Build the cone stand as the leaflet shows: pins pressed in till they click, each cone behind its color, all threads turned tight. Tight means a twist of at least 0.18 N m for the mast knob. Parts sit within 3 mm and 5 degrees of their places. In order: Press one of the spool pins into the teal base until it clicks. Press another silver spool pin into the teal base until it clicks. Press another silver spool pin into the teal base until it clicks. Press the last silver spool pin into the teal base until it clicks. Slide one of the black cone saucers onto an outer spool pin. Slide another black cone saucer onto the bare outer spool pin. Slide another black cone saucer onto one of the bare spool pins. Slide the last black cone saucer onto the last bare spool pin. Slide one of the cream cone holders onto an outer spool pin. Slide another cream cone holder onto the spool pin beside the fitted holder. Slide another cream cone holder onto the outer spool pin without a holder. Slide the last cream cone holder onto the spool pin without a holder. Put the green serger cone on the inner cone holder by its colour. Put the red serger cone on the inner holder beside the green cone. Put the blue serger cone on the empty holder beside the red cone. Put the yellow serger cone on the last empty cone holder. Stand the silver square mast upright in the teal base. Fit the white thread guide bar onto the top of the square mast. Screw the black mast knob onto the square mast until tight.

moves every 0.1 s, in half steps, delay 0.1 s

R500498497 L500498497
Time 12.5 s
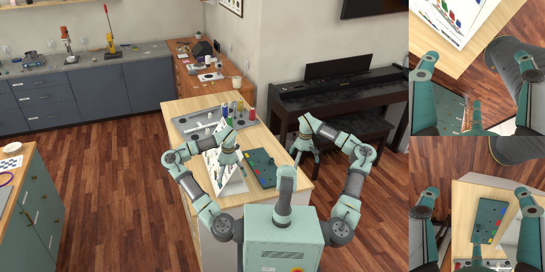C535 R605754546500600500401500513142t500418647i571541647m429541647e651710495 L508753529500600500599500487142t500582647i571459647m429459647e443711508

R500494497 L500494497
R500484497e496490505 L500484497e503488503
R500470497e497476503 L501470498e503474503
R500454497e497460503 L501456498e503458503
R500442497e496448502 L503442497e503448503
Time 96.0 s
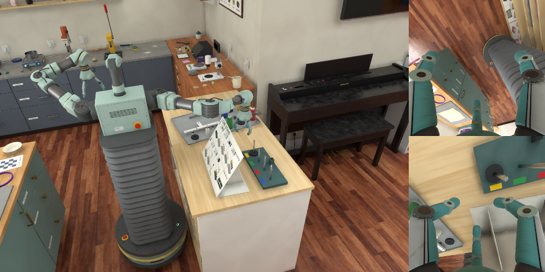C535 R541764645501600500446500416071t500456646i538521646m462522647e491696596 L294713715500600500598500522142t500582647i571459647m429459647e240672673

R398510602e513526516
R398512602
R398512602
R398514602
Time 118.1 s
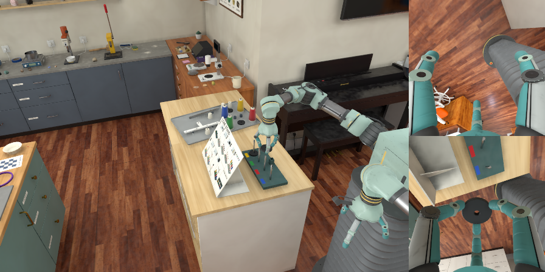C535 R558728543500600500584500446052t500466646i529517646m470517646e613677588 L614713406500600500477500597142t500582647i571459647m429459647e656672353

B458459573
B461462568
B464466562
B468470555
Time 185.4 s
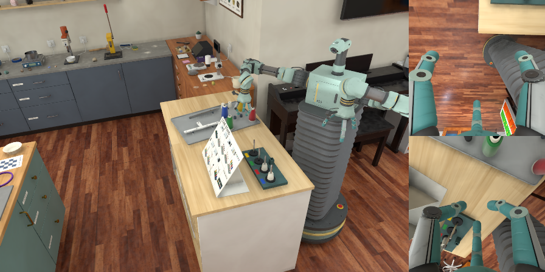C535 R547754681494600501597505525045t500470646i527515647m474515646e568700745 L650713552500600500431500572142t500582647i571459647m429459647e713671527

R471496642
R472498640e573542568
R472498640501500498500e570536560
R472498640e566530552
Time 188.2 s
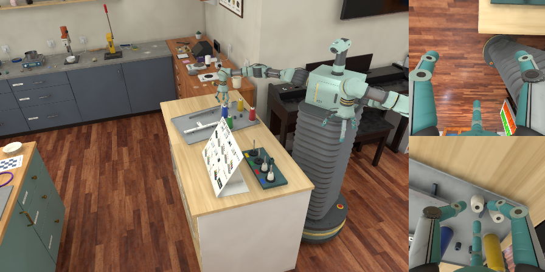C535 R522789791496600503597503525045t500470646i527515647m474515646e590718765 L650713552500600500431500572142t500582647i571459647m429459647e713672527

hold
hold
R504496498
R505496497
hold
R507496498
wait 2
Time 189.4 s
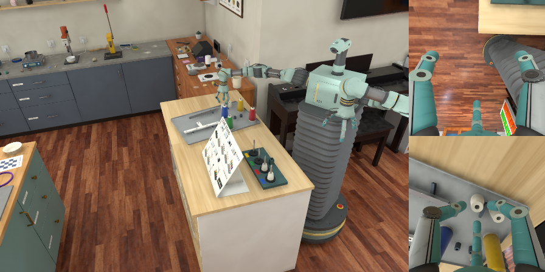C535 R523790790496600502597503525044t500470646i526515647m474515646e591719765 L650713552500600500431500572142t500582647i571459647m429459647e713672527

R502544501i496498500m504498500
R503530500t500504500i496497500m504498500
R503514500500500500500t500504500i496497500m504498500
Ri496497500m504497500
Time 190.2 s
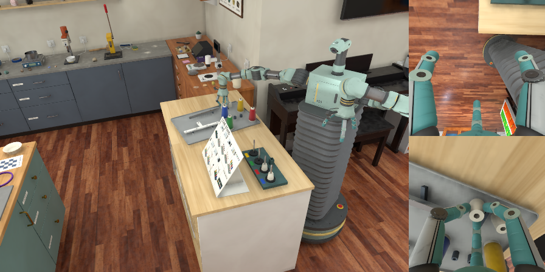C535 R522797790497600502597502525027t500479647i519510648m481511647e587722762 L650713552500600500431500572142t500582647i571459647m429459647e713672527

R506476499t500504497i491495495m509495496
R505452497t500507496i488492494m513493494
R508418491e522472523
R509392479i489494495m511495495
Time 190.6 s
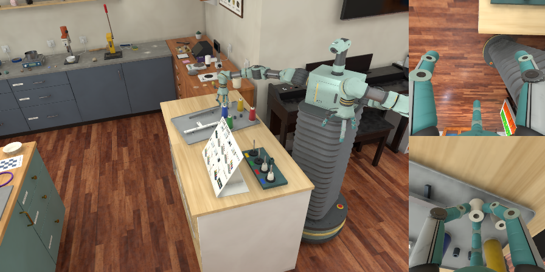C535 R522794790497600502597502525025t500479646i517509646m482510646e588720763 L649713552500600500431500572142t500582647i571459647m429459647e713672527

R513382459
R518382437
R524400411
R528420391e532486521
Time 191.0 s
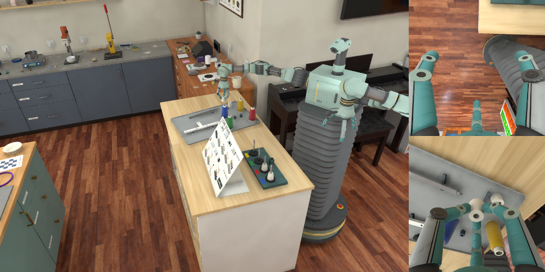C535 R524776783497600502597503525024t500479646i517509646m483510646e594715768 L650713552500600500431500572142t500582647i571459647m429459647e713672527

R531446375e523500513
R533462366498500499500e515506507
R534474362e502502501
R535478360e491504495
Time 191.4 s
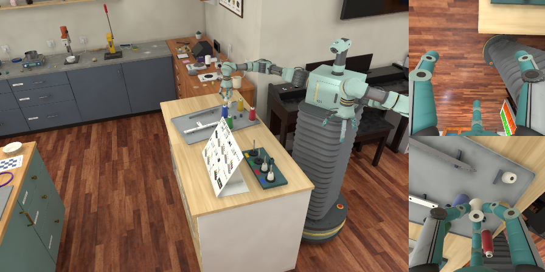C535 R528768764497600502597503525024t500479646i517509646m482510646e600713772 L650713552500600500431500572142t500582647i571459647m429459647e713672527

R536482362e482502490
R536482362e471500484
R534482362497500497500e467500480
R535482360e456496474
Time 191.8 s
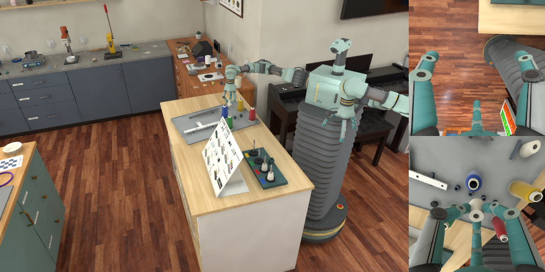C535 R533765742497600502597502525024t500479646i517509646m482510646e599714771 L650713552500600500431500572142t500582647i571459647m429459647e713672527

R534480362e450494469
R535482363
R535480363
R535480363
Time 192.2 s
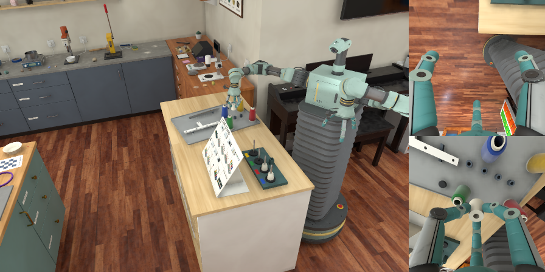C535 R538762716498600501597502524024t500479646i517509646m482510646e589712765 L650713552500600500431500572142t500582647i571459647m429459647e713671527

R535480363498500499500
R534482362
R534482362
R534482362
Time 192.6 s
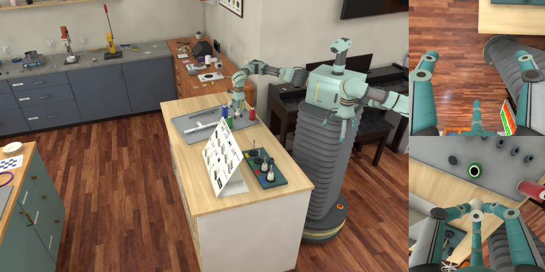C535 R542760697498600501597501525024t500479646i517509646m482510646e580708759 L650713552500600500431500572142t500582647i571459647m429459647e713671527

R535482363498500499500
R536480362
R536480362
R536480362e434452378
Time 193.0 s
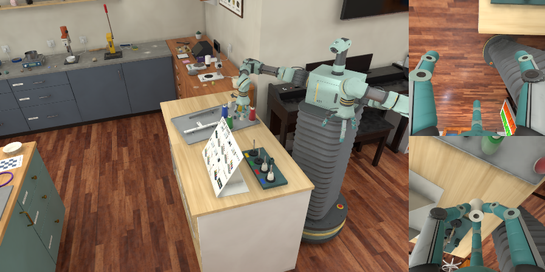C535 R547758675499600501597501525024t500479646i517509646m482510646e568699745 L650713552500600500431500572142t500582647i571459647m429459647e713671527

R535482363497500497500e442454375
R534482362e449460370
R534482362e457462363
R535482363e464472361
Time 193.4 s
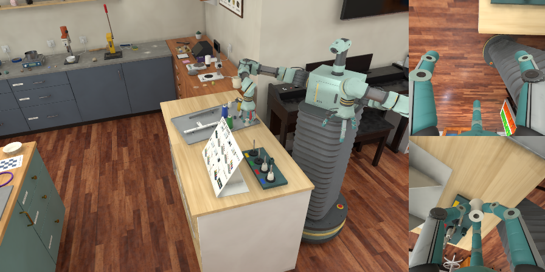C535 R552755653499600501597500525024t500479646i517509646m483510646e558692725 L650713552500600500431500572142t500582647i571459647m429459647e713671527

R533486372e473478369
R530492385
R524512411t500508496i490495495m509494495
R518532437
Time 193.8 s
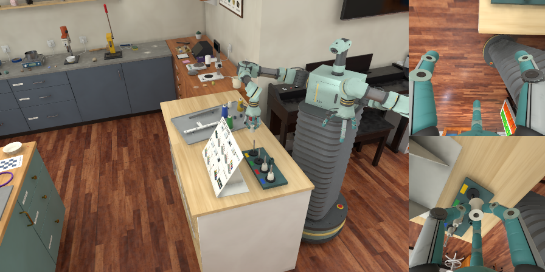C535 R557754632500600500597500525024t500479646i517509646m483510646e553687704 L650713552500600500431500572142t500582647i571459647m429459647e713671527

R511548465
R506550484
R504536495
R503520500
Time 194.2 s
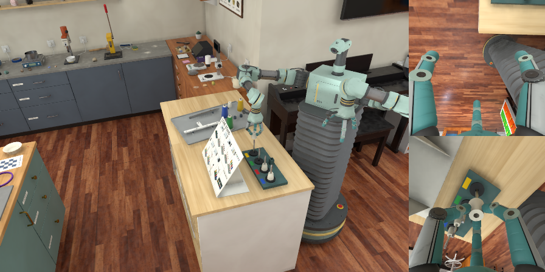C535 R558761626500600500597500525024t500479645i517509646m483510646e551690696 L650713552500600500431500572142t500582647i571459647m429459647e713671527

hold
R502500501
hold
hold
hold
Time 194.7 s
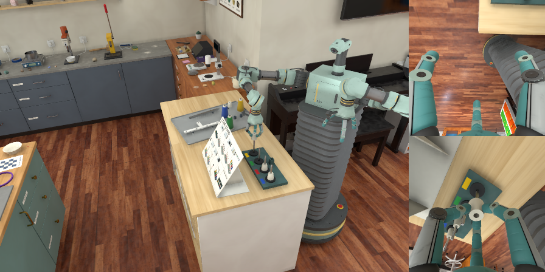C535 R558763626500600500597500525024t500479645i517509646m483510646e551692695 L650713552500600500431500572142t500582647i571459647m429459647e713671527

hold
R500498503
hold
R500498503
Ri491494496m509493496
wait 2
R504504501
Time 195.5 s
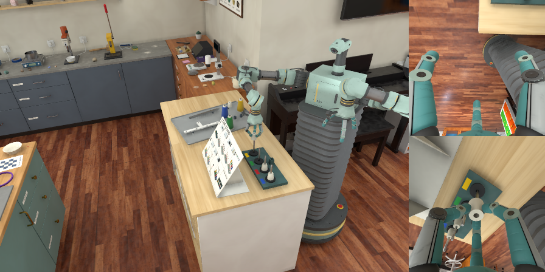C535 R558763626500600500597500525024t500479645i517509646m483509646e551692696 L650713552500600500431500572142t500582647i571459647m429459647e713671527

R509510502
R509518502
R507526501
R506542499
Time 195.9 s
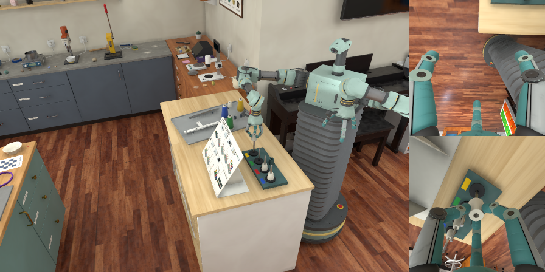C535 R558765626500600500597500525024t500479645i517509646m483509646e551693695 L650713552500600500431500572142t500582647i571459647m429459647e713671527

R504560501
R503576500
R502586501
R502586501
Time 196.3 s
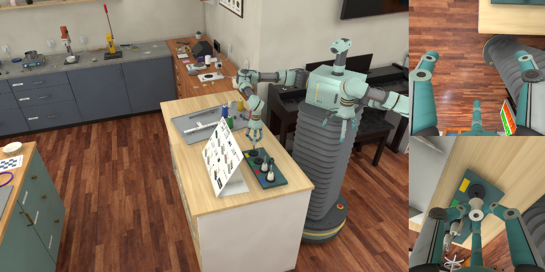C535 R559773626500600500597500525024t500479645i517509646m483509646e551698694 L650713552500600500431500572142t500582647i571459647m429459647e713671527

R502582501
R502564501
R502546501t500506498i494495497m508495496
R502526501t500502499i498498499m503498499
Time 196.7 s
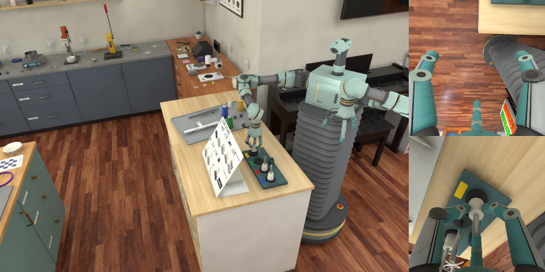C535 R559787626500600500597500525024t500479645i517509646m483509646e550706692 L650713552500600500431500572142t500582647i571459647m429459647e713671527

Rt500499500i501500500m499500500
Rt500498500i502501500m498501500
Rt500497500i502502500m497502500
Rt500496500i503502500m496502500
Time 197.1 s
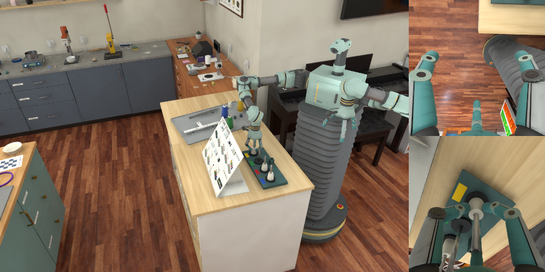C535 R559790626500600500597500525027t500477646i518510647m481510646e550708692 L650713552500600500431500572142t500582647i571459647m429459647e713671527

Rt500494500i507505500m493504500
Rm494504500
hold
Rt500499501
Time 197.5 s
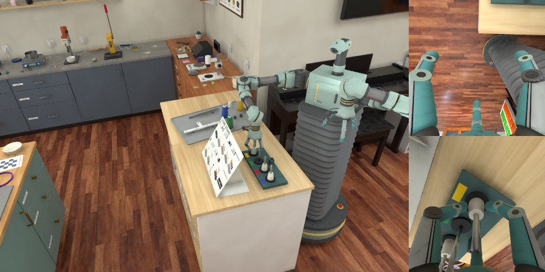C535 R559790626500600500597500525040t500471646i524514647m475514646e550708692 L650713552500600500431500572142t500582647i571459647m429459647e713671527

Ri501501500
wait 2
R502476501
R502450501
R503416503e501450506
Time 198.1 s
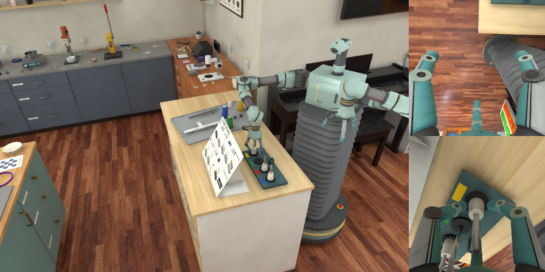C535 R559790626500600500597500525044t500470647i526515647m473515646e550707692 L650713552500600500431500572142t500582647i571459647m429459647e713671527

R501396508e501436514
R499398523
R498416543
R494444573
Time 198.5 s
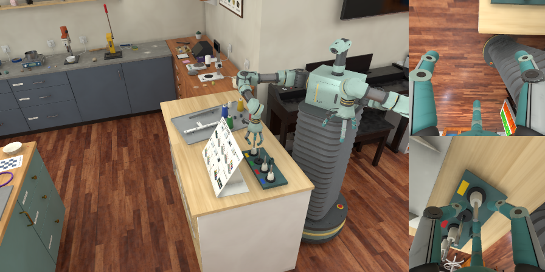C535 R558776627499600500597501525044t500470647i526515647m473515646e551699695 L650713552500600500431500572142t500582647i571459647m429459647e713672528

R490470600
R485490625
R483500637
R483504644
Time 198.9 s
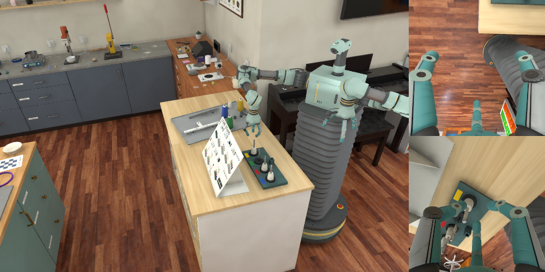C535 R557769641500600500597500525044t500470647i526515647m473515646e553696710 L650713552500600500431500572142t500582647i571459647m429459647e713672528

R484506645
R484506645
R484506645
R485506643
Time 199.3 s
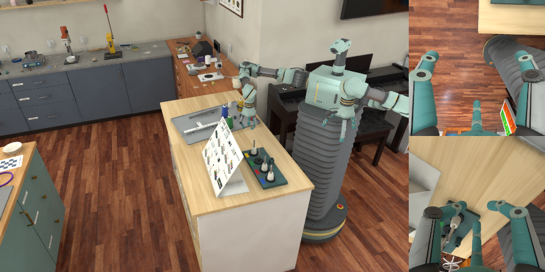C535 R554770664500600499597500525044t500470647i526515647m473515646e561699733 L650713552500600500431500572142t500582647i571459647m429459647e713672528

R487506645
R486506646
R484506645
R484506645
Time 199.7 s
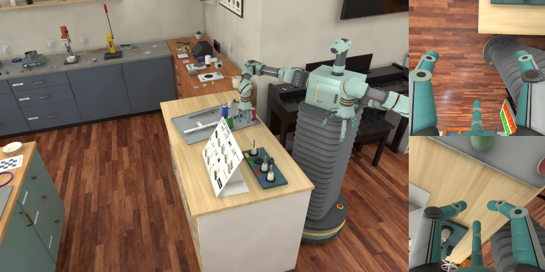C535 R551772687500600499597500525044t500470647i526515647m473515646e575706753 L650713552500600500431500572142t500582647i571459647m429459647e713672528

R484506645e594530575
R484506645e590526564
R484506645e585520554
R484504645e575512544
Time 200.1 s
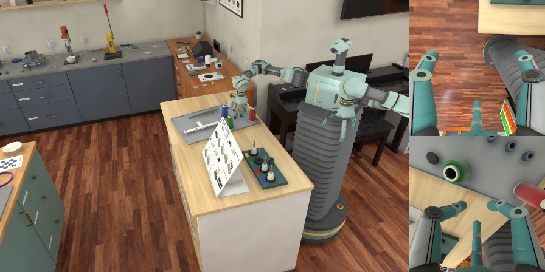C535 R548773710500600499597500525044t500470647i526515647m473515646e591711767 L650713552500600500431500572142t500582647i571459647m429459647e713672528

R486506646e572506539
R486504646e563504531
R486504646
R484504645
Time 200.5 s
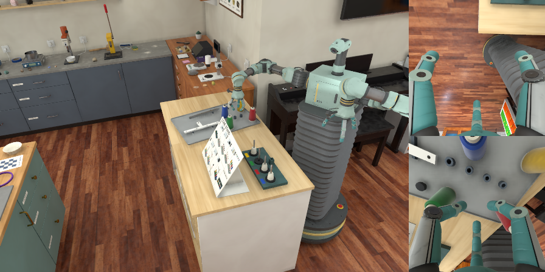C535 R544775736500600499597500525044t500470647i526515647m473515646e605713775 L650713552500600500431500572142t500582647i571459647m429459647e713671527

R484506645
R484504645e521494509
R484506645e509496505
R486506646e502496501
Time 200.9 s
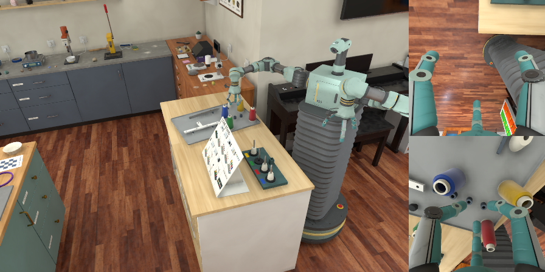C535 R542776756500600499597500525044t500470647i526515647m473515646e609711776 L650713552500600500431500572142t500582647i571459647m429459647e713672527

R485506643e490496497
R486506636e475496492
R487510626e469498487
R490526600e466510485
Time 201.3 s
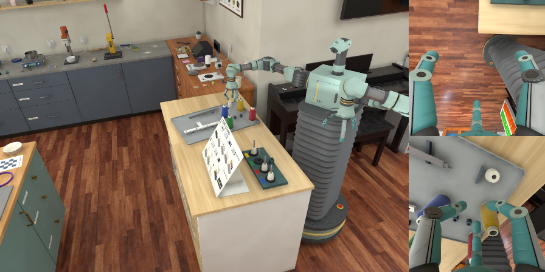C535 R539777779500600499597500525044t500470647i526515647m473515646e609711776 L650713552500600500431500572142t500582647i571459647m429459647e713671527

R494542573
R498552543
R501552521
R501538508
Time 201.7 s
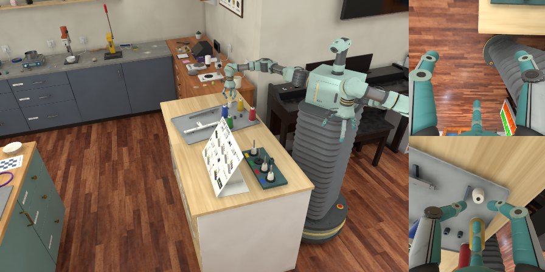C535 R537784794500600499597500525044t500470647i526515647m473515646e604714774 L650713552500600500431500572142t500582647i571459647m429459647e713671527

hold
hold
hold
hold
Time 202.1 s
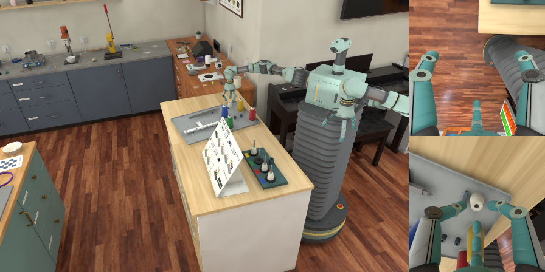C535 R537788794500600500597500525044t500470647i526515647m473515646e603715773 L650713552500600500431500572142t500582647i571459647m429459647e713671527

hold
hold
R504496498
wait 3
R503516500
R503534500t500505500i496498500m503498500
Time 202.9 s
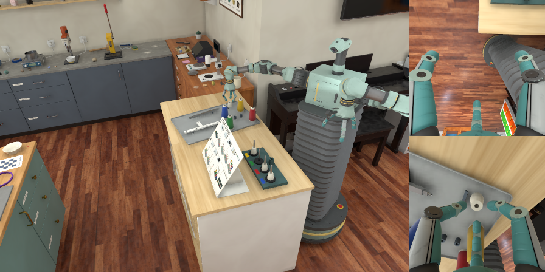C535 R537788794500600500597500525044t500470647i526515647m473515646e603715773 L650713552500600500431500572142t500582647i571459647m429459647e713671527

R503548500t500506500i496497500m504498500
R503548500500500500500t500506500i496497500m504498500
R503534500t500506500i496497500m504498500
Rt500506500i496498500m504498500
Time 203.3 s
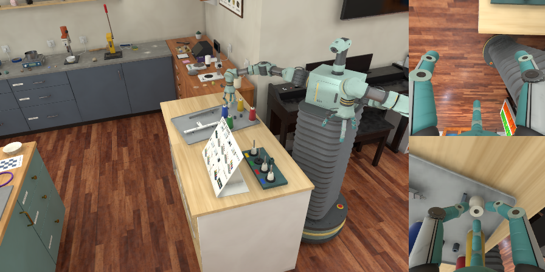C535 R537795794500600500597500525035t500476647i523513647m477513646e602718772 L650713552500600500431500572142t500582647i571459647m429459647e713671527

Rt500506500i496498500m504498500
Rt500506500i495498500m504498500
Rt500502499i498499499m501499499
Rt500504497i494496497m505497497
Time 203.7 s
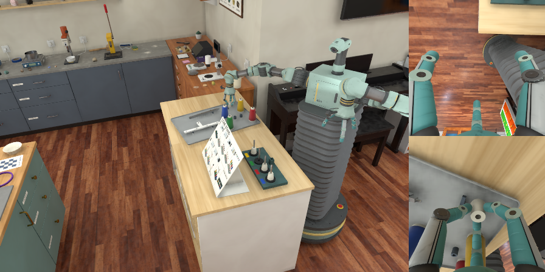C535 R537797794500600500597500525027t500482648i519512647m480512647e601719772 L650713552500600500431500572142t500582647i571459647m429459647e713671527

R503494500t500507496i490493495m510494495
R501474498t500509496i489493495m512494495
R504452495i489493495e508482509
R505432481m510494496e517476514
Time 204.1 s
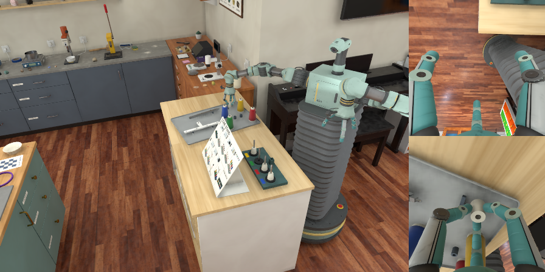C535 R537797794500600500597500525025t500482646i519511646m481511646e602719772 L650713552500600500431500572142t500582647i571459647m429459647e713671527

R509426464
R513434433
R516448405
R521460380
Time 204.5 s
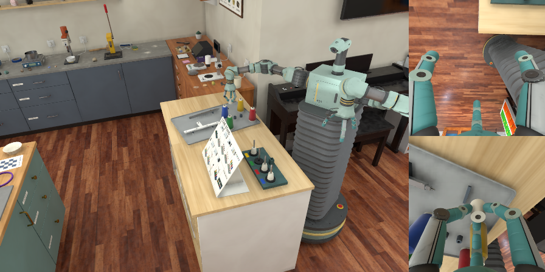C535 R538787789500600500597500525025t500482646i518511646m481511646e606715775 L650713552500600500431500572142t500582647i571459647m429459647e713671527

R523466366e521494509
R525470360e507502504
R525470357
R523472356
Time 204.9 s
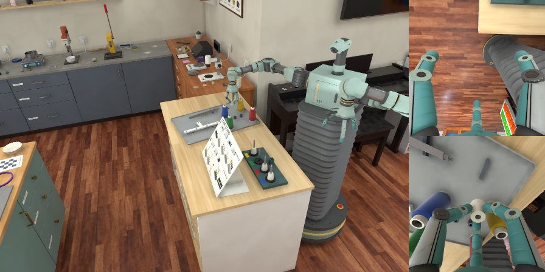C535 R541781769500600500597500525025t500482646i518511646m481511646e610713777 L650713552500600500431500572142t500582647i571459647m429459647e713672527

R523472356
R523472356e463498485
R525472357e453500479
R525470357e444500474
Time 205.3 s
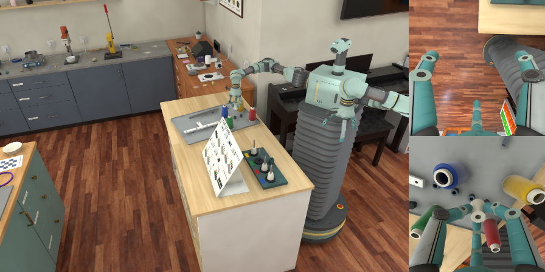C535 R544777746500600500597500524025t500482646i518511646m481511646e608712776 L650713552500600500431500572142t500582647i571459647m429459647e713672527

R525470357e436500468
R525470357
R525470357
R525472357
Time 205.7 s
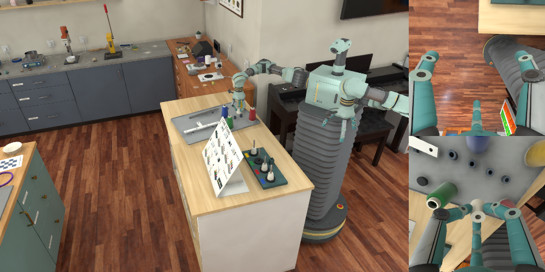C535 R547773723500600500597500524025t500482646i518511646m481511646e598712771 L650713552500600500431500572142t500582647i571459647m429459647e713671527

R525472357m511495495
R525472357
R525472357
R525472357
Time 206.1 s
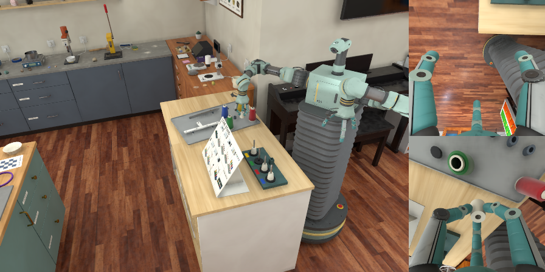C535 R550769700500600500597500524025t500482646i518511646m481511646e584708762 L650713552500600500431500572142t500582647i571459647m429459647e713671527

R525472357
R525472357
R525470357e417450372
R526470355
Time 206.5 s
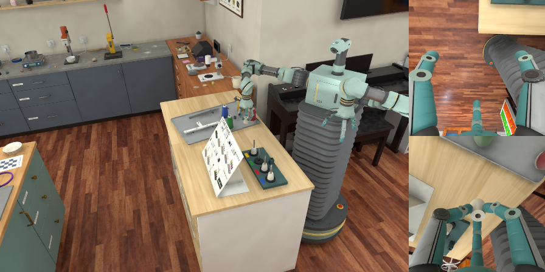C535 R553765677500600500597500525024t500483646i518510646m482511646e568702745 L650713552500600500431500572142t500582647i571459647m429459647e713671527

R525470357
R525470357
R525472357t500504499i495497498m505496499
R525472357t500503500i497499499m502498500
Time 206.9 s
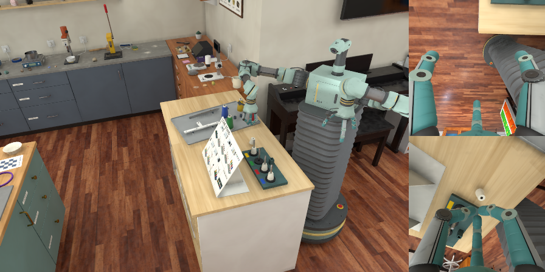C535 R556761654500600500597500524006t500490643i509505642m490507642e557694724 L650713552500600500431500572142t500582647i571459647m429459647e713672528

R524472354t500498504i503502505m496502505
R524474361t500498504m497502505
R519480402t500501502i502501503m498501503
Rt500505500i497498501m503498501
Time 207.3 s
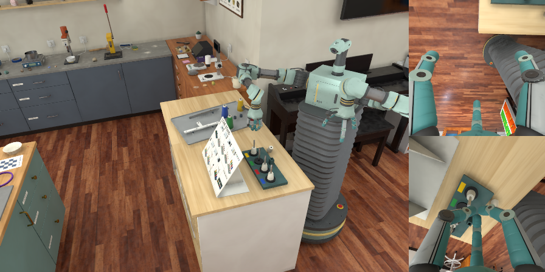C535 R559757631500600500597500524008t500489646i510506646m488507646e552690700 L650713552500600500431500572142t500582647i571459647m429459647e713671528

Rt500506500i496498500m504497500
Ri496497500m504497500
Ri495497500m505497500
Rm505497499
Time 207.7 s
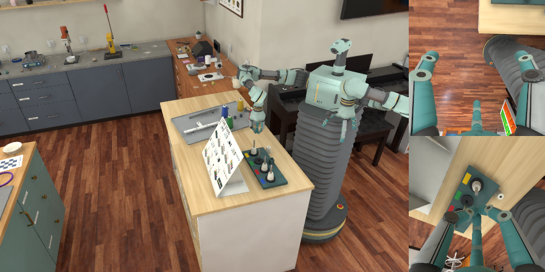C535 R561756624500600500597500524001t500494647i508505647m491505647e552689694 L650713552500600500431500572142t500582647i571459647m429459647e713672528

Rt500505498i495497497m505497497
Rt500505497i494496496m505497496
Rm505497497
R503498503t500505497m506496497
